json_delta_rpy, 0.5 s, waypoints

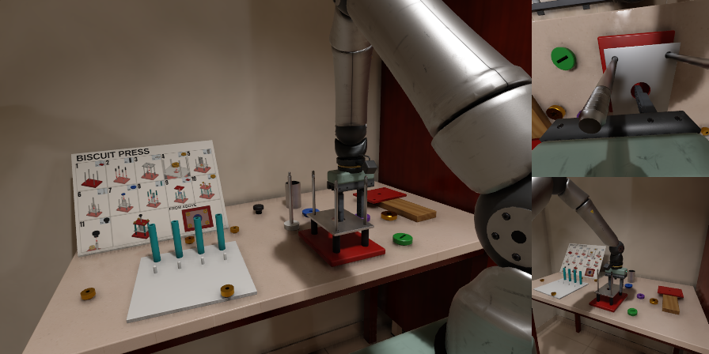R 533 -132 81, 0 0 -100, 1 100 0, 51. Base. Camera -114 316 387, 92 -31 -24, -34 -94 -6

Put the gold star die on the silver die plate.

{"arm": {"position": {"x": -3.0, "y": -4.6, "z": 15.8}, "rotation": {"roll": 0.0, "pitch": 0.0, "yaw": -1.2}, "grip": 0.47}, "base": {"forward": 0.0, "left": -0.1, "turn_left": 0.0}}
